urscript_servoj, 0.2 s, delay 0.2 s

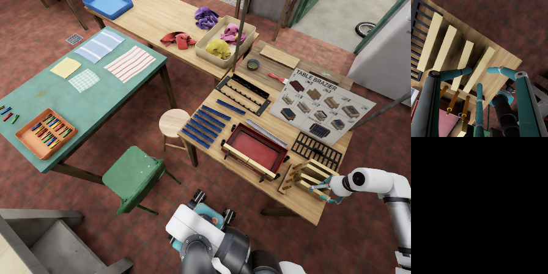R joints 115 75 -110 101 -85 89 28, 482 -388 93, 0 0 -100, -100 4 0, 44, tips 0 -29 199, 24 14 200, -24 14 199. Torso joints 289. Base. Camera 102 21 971, 34 22 -91, 53 -85 -1
servoj([2.0142, 1.3019, -1.9205, 1.7606, -1.4848, 1.5490, 0.4851])
rq_move(191)
set_thumb([0.000, -0.029, 0.199])
set_index([0.024, 0.014, 0.200])
set_middle([-0.024, 0.014, 0.199])
set_torso([0.289])
set_base([0.000, 0.000, 0.0000])

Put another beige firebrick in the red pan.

servoj([1.9542, 1.3017, -1.9364, 1.7671, -1.5127, 1.4796, 0.5008])
rq_move(212)
set_thumb([0.000, -0.024, 0.199])
set_index([0.019, 0.011, 0.199])
set_middle([-0.019, 0.011, 0.198])
